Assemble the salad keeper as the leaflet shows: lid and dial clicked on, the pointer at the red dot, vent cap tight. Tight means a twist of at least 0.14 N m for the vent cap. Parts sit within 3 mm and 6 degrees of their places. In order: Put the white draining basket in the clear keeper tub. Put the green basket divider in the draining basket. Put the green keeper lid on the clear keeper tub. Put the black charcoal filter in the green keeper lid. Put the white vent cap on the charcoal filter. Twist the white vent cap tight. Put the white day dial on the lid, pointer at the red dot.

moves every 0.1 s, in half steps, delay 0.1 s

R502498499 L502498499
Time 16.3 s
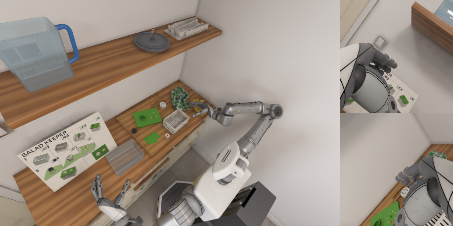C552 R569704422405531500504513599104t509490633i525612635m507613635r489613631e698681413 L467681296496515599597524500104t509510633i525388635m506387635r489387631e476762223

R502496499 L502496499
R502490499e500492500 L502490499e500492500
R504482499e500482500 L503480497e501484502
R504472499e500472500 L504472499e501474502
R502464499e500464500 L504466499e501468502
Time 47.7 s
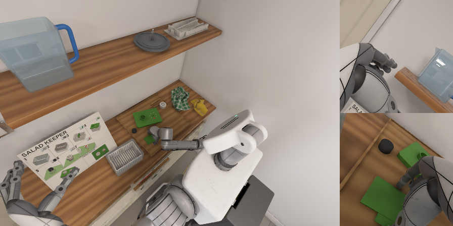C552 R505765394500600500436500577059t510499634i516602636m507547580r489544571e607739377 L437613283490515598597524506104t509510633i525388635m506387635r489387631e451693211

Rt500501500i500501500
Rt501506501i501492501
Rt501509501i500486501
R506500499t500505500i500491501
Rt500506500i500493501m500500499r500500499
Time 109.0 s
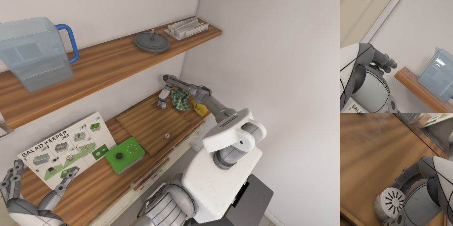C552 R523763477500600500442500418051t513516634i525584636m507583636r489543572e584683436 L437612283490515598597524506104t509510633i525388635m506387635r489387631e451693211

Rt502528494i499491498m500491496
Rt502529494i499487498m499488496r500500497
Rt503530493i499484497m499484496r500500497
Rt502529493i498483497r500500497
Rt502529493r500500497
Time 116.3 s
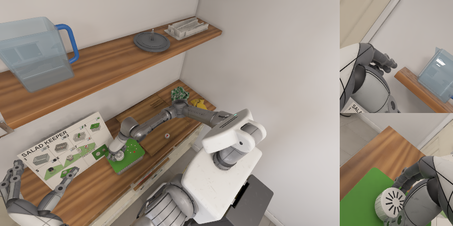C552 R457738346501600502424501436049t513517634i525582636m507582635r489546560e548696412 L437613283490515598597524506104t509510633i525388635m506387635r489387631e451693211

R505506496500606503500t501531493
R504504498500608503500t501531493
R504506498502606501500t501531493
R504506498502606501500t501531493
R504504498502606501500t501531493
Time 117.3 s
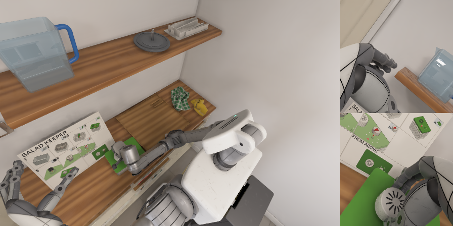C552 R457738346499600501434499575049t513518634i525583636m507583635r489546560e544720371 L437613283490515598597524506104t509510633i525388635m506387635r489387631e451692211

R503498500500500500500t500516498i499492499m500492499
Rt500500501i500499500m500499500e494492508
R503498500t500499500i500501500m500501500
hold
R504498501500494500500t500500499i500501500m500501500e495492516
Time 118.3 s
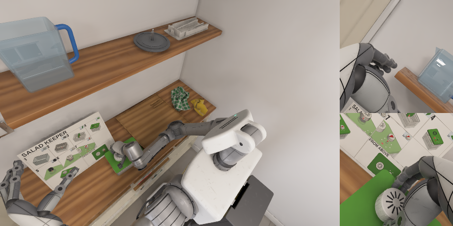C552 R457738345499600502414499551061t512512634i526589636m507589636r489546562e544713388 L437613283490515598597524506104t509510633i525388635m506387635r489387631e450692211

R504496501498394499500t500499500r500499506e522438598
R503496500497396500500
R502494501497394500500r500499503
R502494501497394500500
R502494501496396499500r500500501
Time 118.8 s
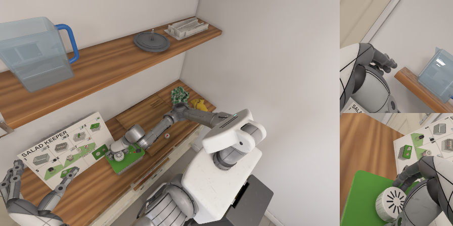C552 R457738345499600503410501457069t512508634i526593636m507593636r489544570e548696412 L437613283490515598597524506104t509510633i525388635m506387635r489387631e451693211

R502494501497398498500e446402511
R499492502498398499500
R500494497498396499500
R501492496498394499500
R502494497498396499500
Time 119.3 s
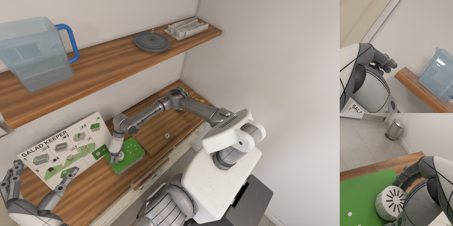C552 R457738346498600503484502401069t512508634i526593636m507593636r489544571e534674413 L437613283490515598597524506104t509510633i525388635m506387635r489387631e451693211

R502496497500396497500
R502496497502396497500
R505496496502418497500
R505496496501458498500
hold
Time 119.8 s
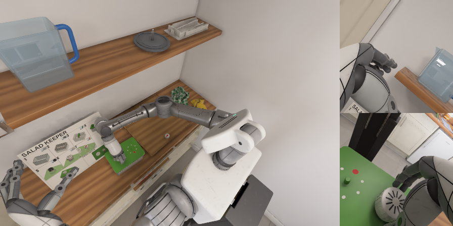C552 R457738346498600500568501426069t512508634i526593636m507593636r489544571e517671392 L437613283490515598597524506104t509510633i525388635m506387635r489387631e450692211

hold
hold
hold
Rt500502500m500498500
Rt501506501i500496500m500495500
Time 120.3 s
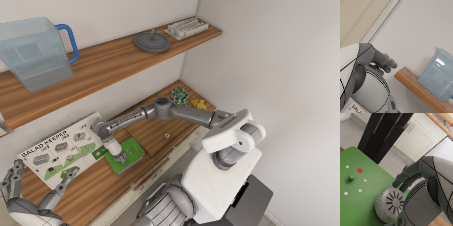C552 R457738346499600501572501430069t512508634i526593636m507593636r489544571e516670390 L437613283490516598597524506104t509510633i525388635m506387635r489387631e450692211

R503500500t501509501i500493500m500491500
R504500501t502511500i500490500m500490500
Rt502510500i500489500m500489500
Rt500497500i500489500m500498500
R504500501500508500500t500504499i500498499m500497498
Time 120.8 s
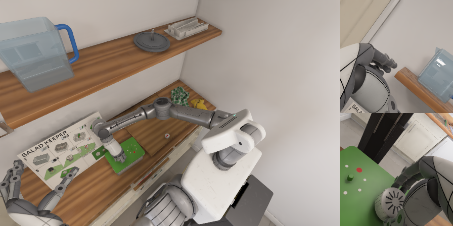C552 R457738346499600501572501430051t513516634i526584636m507584636r489544571e516670390 L437613283490515598597524506104t509510633i525388635m506387635r489387631e450692211

R503502502500546500500t501517497i499495498m500493497r500500497
R502502501499584502500t503530494i498492498m500489497
R503502502499604502500t503530493i498489498m499488497r500500497
R506502502499608502500t503530493i498486498m499485497r500500497
R506502502496608502500t502529493r500500497
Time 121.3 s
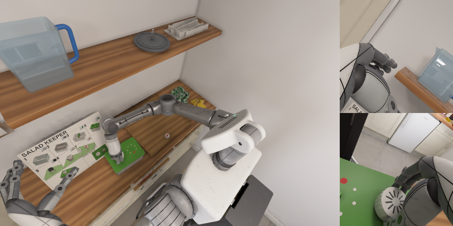C552 R457739346499600502527502404049t513518634i526583635m507583635r489544568e526675403 L437613283490515598597524506104t509510633i525388635m506387635r489387631e450692211

R504502501496608502500t502529493m500484496r500500497
R506504499498608503500t502529494i499485498r500501497
R507504498498606503500t502528494r500501497
R507506498498606503500t502529493r500501497
R505506496499608502500t502529493
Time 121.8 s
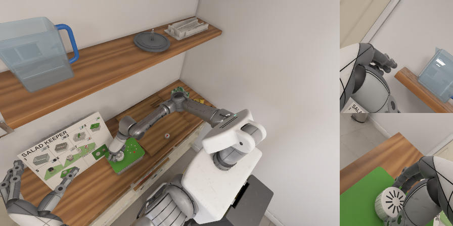C552 R457739346500600502433501426048t513518634i526583635m506582635r489545563e544684416 L437613283490515598597524506104t509510633i525388635m506387635r489387631e451693211

R505506496499608502500t502529493r500501498
R504506498500608503500t502529493
R504506498500608503500t502529493r500501499
R502506497502610501500t502529493r500501499
R501506498502608501500t502529493
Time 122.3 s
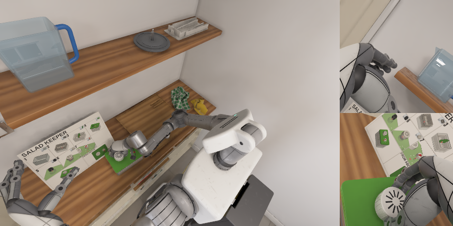C552 R457739346499600500401499516048t513518634i526583635m506582635r489546561e548709399 L437613283490515598597524506104t509510633i525388635m506387635r489387631e451693211

R501506498502600501500t502529493m500485496
R504506498503564500500t502529493
Rt502530493
R503506500503504500500t502529493
Rt501529493
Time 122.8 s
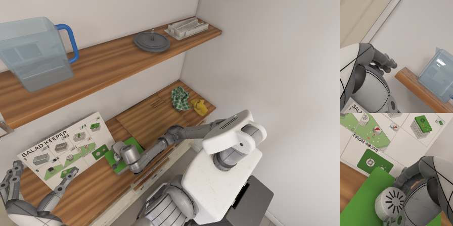C552 R457739346499600500434499575048t513518634i526582636m507582635r489547560e542717378 L437613283490515598597524506104t509510633i525388635m506387635r489387631e450692211

R504498501500500500500t501522496i499490498m500489497
R503496500t500508499i499496499m500496499e494494505
R503496500t500499500i499500500m499500500e491488508
Ri500501500m500501500e492490507
R503496500502498501500t500499500
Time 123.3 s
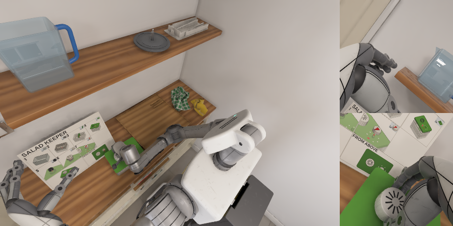C552 R457739346499600500434499575050t513516634i526583635m506583635r489547560e541716379 L437613283490515598597524506104t509510633i525388635m506387635r489387631e450692211

R503496500502488501500i500501500m500501500e496486522
R503496500500474500500t500498500i500503500m500503500
R503498502500442500500t499495500i500506500m500507500r500499503e516476568
R503498502500412500500t499493500i500509500m500509500r500499505
R504496501500398500500t499495500i500506500r500499507
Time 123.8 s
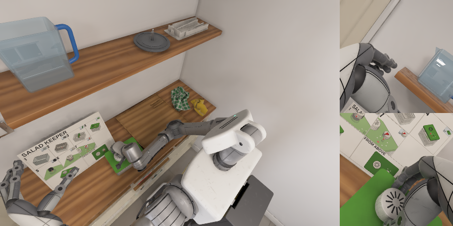C552 R457738345499600501419498558057t512513634i526587636m506587635r489546560e543712388 L437613283490515598597524506104t509510633i525388635m506387635r489387631e450692211

R504496501500396500500r500499506
R504496501498396499500r500499505
R503496500497396500500r500498504
R502496501497394500500r500499503
R502496501497396500500e470394548
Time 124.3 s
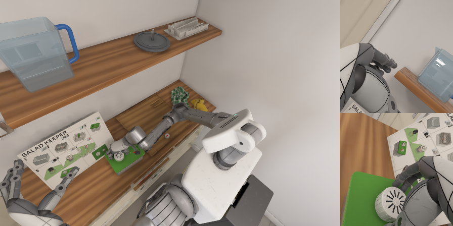C552 R457739345499600503406500467069t512508634i526593636m506593635r489544570e548697411 L437613283490515598597524506104t509510633i525388635m506387635r489387631e451693211

R500494503497398500500e453398522
R500494503498398499500
R500494500498396499500
R501494496497396498500
R502494494497396498500e423482423
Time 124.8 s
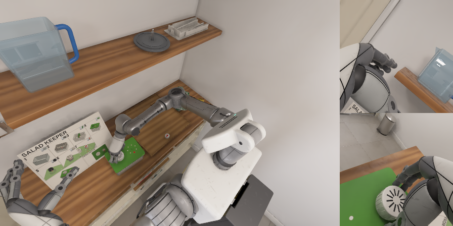C552 R457739346498600502474502403069t512508634i526593636m506593635r489544571e536673415 L437613283490515598597524506104t509510633i525388635m506387635r489387631e450693211

R502494497500396497500
R502494497501394498500
R505496496501402498500
R505496496501438498500e454482429
hold
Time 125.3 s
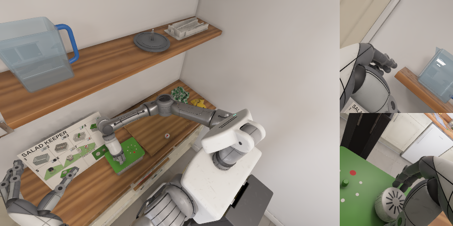C552 R457738346498600499558501418069t512508634i526593636m506594635r489544571e518670394 L437613283490516598597524506104t509510633i525388635m506387635r489387631e450692211

R504498501503496500500
hold
Rt500502500i500499500m500498500
Rt501506500i500495500m500495500
R504500498t501509500i500492500m500492500
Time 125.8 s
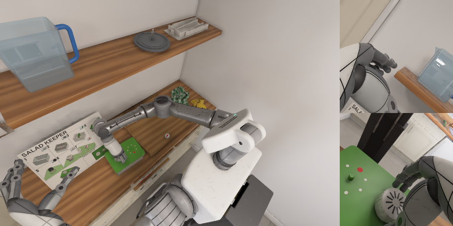C552 R457738346498600500571501430068t512508634i526593636m506593635r489544571e516668390 L437612283490516598597524506104t509510633i525388635m506387635r489387631e450692211

Rt502511500i500490500m501490500
Rt502511500i500489500m501489500
Rt500499500i500493500
R504500501t500509499i499496499m500497499r500500499
R502506501t501521496i498492498m499493497r500500497
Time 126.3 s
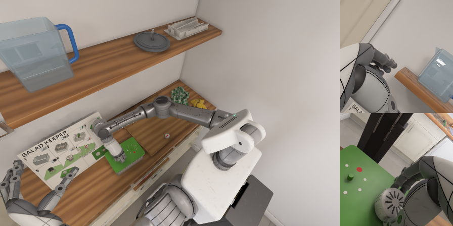C552 R457739345498600500571501430050t513517634i526583636m507583636r489544571e516668390 L437613283490515598597524506104t509510633i525388635m506387635r489387631e450692211

R502510501500506500500t503531493i498489497m499490496
R503510500500540500500t502529494r500500497
R504508501500578500500t502530494i499485498m500487497r500500497
R506508502497596500500t502529494r500500497
R505508504497600500500t502530493r500500497
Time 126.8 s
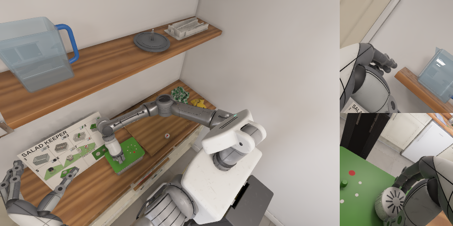C552 R457739346498600501548502412048t513518634i526582635m507582634r489544567e521670398 L437613283490515598597524506104t509510633i525388635m506387635r489387631e450692211

R504508501497600500500t502530493r500501497
R504508501497598500500t502529493r500501497
R506508502496598502500t502529493r500501497
R507510501496598502500t502529493
R507510501497598500500t502529493i498485497r500501498
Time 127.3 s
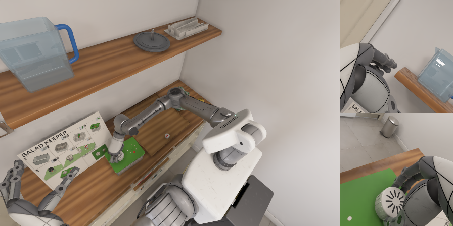C552 R457739346499600502460501408048t513518634i526582635m507582635r489545562e537674416 L437613283490515598597524506104t509510633i525388635m506387635r489387631e451693211

R507510498499598502500t502529493
R507510498499600502500t502529493r500502499
R507510498499600502500t502529493m500486496
R504512498500600503500t502529493
R504512498500600503500t502528493
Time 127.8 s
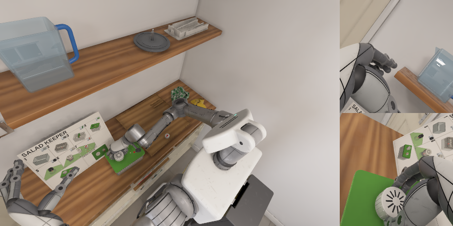C552 R457739346499600501403500476047t513519634i526583635m507583635r489547560e548695412 L437612283490515598597524506104t509510633i525388635m506387635r489387631e451693211

R504512498500600500500t502529493
R504512498500596500500t502529493
R504510498503574500500t502529494
R504510498503552500500t502529494
R503512500502542501500t502529494
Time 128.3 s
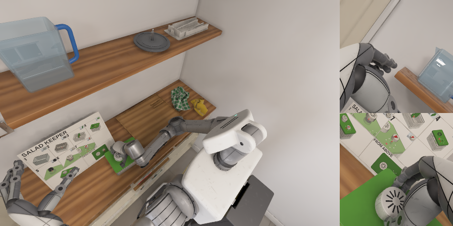C552 R457739346499600500418499557048t513518633i526582635m507582635r489547560e543712389 L437613283490515598597524506104t509510633i525388635m506387635r489387631e451693211

R503512500502536501500t502529494
R504510498501524498500t502529494
Rt503529494
Rt503529494
Rt503529494
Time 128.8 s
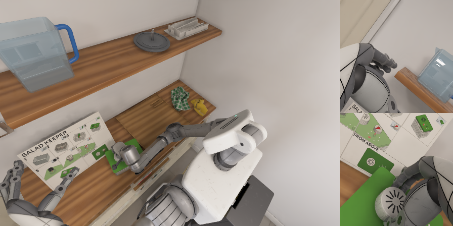C552 R457739345499600500434499575048t513518634i527582635m508582635r489547560e541714380 L437613283490515598597524506104t509510633i525388635m506387635r489387631e451693211

Rt502522496i498489499m499490498
R503512502t501508499i499496499m500496499e498494506
Rt500499500i500501500m500501500e494490511
R503512502
R503504500i500501500m500501500
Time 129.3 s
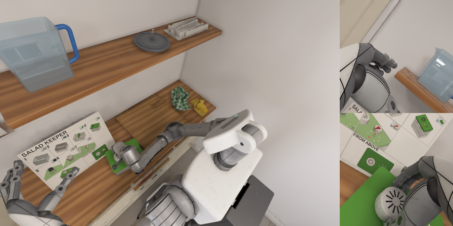C552 R457740345499600501434499575050t513516633i527583635m508583635r489547560e540713382 L437613283490515598597524506104t509510633i525388635m506387635r489387631e451693211

R503478500t500501500i500501500m500501500e488482509
R504456501502498501500t500498500i500503500m500503500e482474517
R514446508502490501500t499495500i500506500m500506500r500499503e492476527
R524448518500480500500t499491500i499509500m499510500r500497507e502470552
R538452529500470500500t498490500i499511500m499511500r500497507e511452587
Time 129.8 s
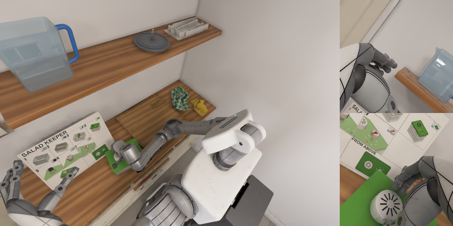C552 R458734346499600501432498573057t513513634i527587635m508586635r489547561e538709385 L437613283490515598597524506104t509510633i525388635m506387635r489387631e450692211

R549458538498466499500t498490500i499511500m499511500r500498507e525442605
R557462544498464499500t499492500i499509500m500509500e541450600
R560468547498464499500r500500503e557466587
R564476547498464499500e571478578
R564482547500464497500i500501500r500500501e579478574
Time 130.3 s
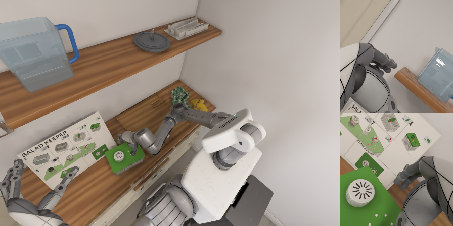C552 R470723356498600501413498550086t510499634i526602635m507602635r489544570e548698410 L437613283490515598597524506104t509510633i525388635m506387635r489387631e450693211

R566486551500464497500e588474573
R568488553498464499500e599484562
R568492553498464499500e607486555
R570496554500464500500e611474553
R570500554500464500500e615462551
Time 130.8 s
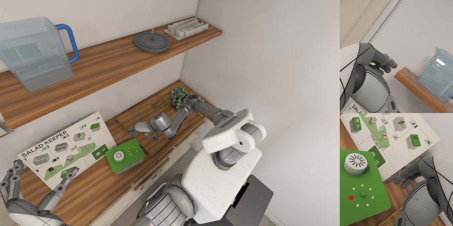C552 R487720370499600500402499518088t510499634i525603635m507602635r489544571e573693428 L437613283490515598597524506104t509510633i525388635m506387635r489387631e451693211

R568502555500464500500e617452545
R568506555498464499500
R570510554498464499500
R570514554498466499500
R568520553498466499500
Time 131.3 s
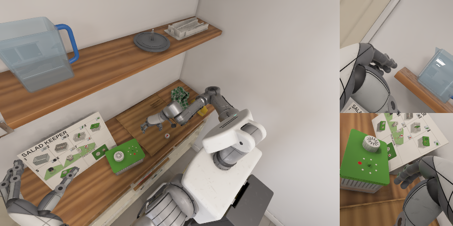C552 R503721383499600501401499487088t510499634i525603635m507602635r489544571e604680438 L437612283490515598597524506104t509510633i525388635m506387635r489387631e451693211

R567524554498464499500
R565530553500464500500
R564538552500464500500
R560546549498466499500
R556554546498468499500
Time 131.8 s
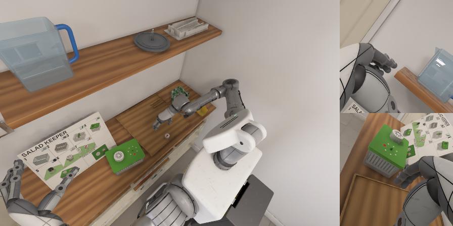C552 R523729398499600501412499452088t510499634i525603635m507602635r489544571e626662440 L437612283490515598597524506104t509510633i525388635m506387635r489387631e451693211

R549558538500468500500
R535552527500476500500
R522540517501484498500
R511520506
R504506501
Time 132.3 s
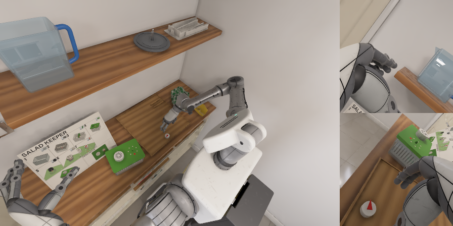C552 R533742407499600500427499432088t510499634i525603635m507602635r489544571e630658439 L437612283490516598597524506104t509510633i525388635m506387635r489387631e451693211

hold
hold
R503510487t500502500i500498500m500498500
R504526478498500499500t501505500i500494500m500494500
R505544474t501509500i500491500m500491500
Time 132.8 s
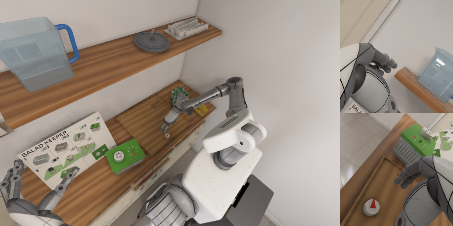C552 R534744406499600500427500431087t510499634i525602635m507602635r489544571e630659439 L437612283490515598597524506104t509510633i525388635m506387635r489387631e451693211

R504556478500502500500t502510500i500490500m500489500
R504558485t502511500i500494500m500494500
R505552491t501505500i500495500m500495500e488532496
R504540495t501504500i500495500m500496500
R501532498t500502500i500498500m500498500
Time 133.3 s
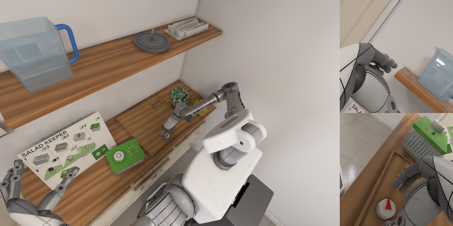C552 R534759401500600499427500432061t512513634i525590635m507590635r489544571e628669438 L437612283490516598597524506104t509510633i525388635m506387635r489387631e451693211

R503526500t501512500i500494500m500495500r500500498
R503522500t500501500i500499500m500499500r500500501
R501512498t500506500i500496500m500496500r500500499
Rt499495500i500502500m500501500r500500501
R503500500
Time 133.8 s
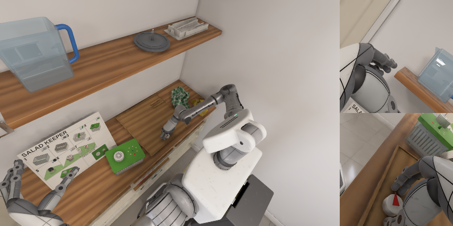C552 R534765401500600499427500432050t513519634i525585635m507585635r489544571e626673437 L437612283490516598597524506104t509510633i525388635m506387635r489387631e451693211

Ri500502500
hold
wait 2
R502498501
hold
hold
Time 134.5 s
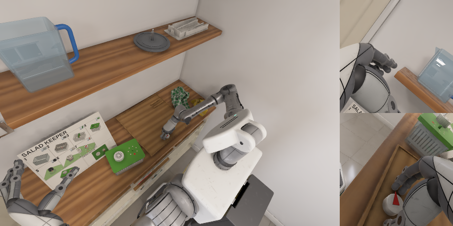C552 R534765401500600500427500432055t513515634i525587635m507587635r489544571e626673437 L437612283490515598597524506104t509510633i525388635m506387635r489387631e451693211

hold
Rt501504500i500497500m500497500
Rt501507500i500493500m500494500
Rt502510500i500490500m500491500
Rt502511500i500489500m500489500
Rt502510500i500489500m500489500
Rt501509500i500490500m500490500
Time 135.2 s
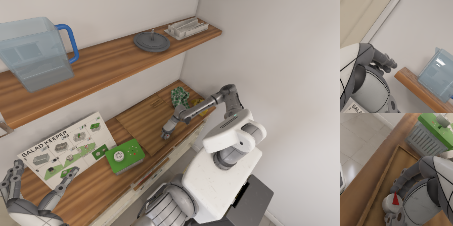C552 R534765401500600500427500432033t515526634i526575635m507575635r489544571e626673437 L437612283490515598597524506104t509510633i525388635m506387635r489387631e451693211

Rt500502499i500499499m500500499
Rt501511497i499497498m499498498r500500498
Rt502520494i499494497m499495497r500500497
Rt501519494i499492498m499492497r500500497
Rt501520495i499489498m500490497r500500497
